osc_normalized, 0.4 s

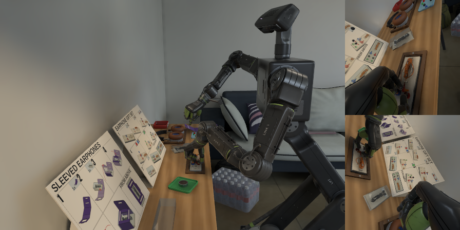R 444 -245 137, 34 -1 -94, 59 78 20, 0, tips 21 44 80, 17 47 124, 6 44 75, -10 41 66, -22 39 60. L 391 32 15, -5 6 -100, -71 70 7, 4, tips 18 -34 107, 18 -62 108, 7 -44 75, -10 -40 66, -22 -39 59. Base. Camera 310 1217 567, 15 -96 -25, -99 -15 -3

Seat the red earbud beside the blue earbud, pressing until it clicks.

[-0.002, 0.000, 0.001, 0.000, 0.000, 0.000, 1.00, 0.000, 0.000, 0.000, 0.000, 0.000, 0.000, 0.000, 0.000, 0.000, 0.000, 0.000, 0.000, 0.000, 0.000, 0.000, -0.028, -0.005, 0.006, 0.000, 0.000, 0.000, 0.95, 0.000, 0.000, 0.000, 0.005, 0.006, 0.003, 0.000, 0.000, 0.000, 0.000, 0.000, 0.000, 0.000, 0.000, 0.000, 0.000, 0.000, 0.000]
